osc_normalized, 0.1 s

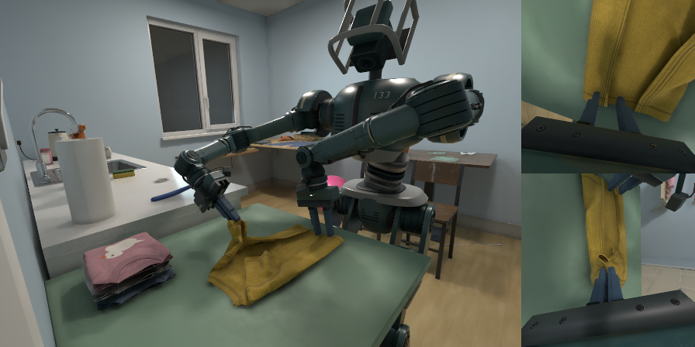R 538 -126 926, -14 76 -63, -13 62 77, 3. L 343 15 864, 0 21 -98, 1 -98 -21, 30. Base. Camera 897 369 1182, -66 -71 -23, -72 69 -5

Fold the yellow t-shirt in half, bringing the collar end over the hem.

[0.000, 0.000, 0.000, 0.000, 0.000, 0.000, 0.91, 0.000, -0.006, 0.009, -0.006, 0.000, 0.000, 0.38, 0.000, 0.000, 0.000]
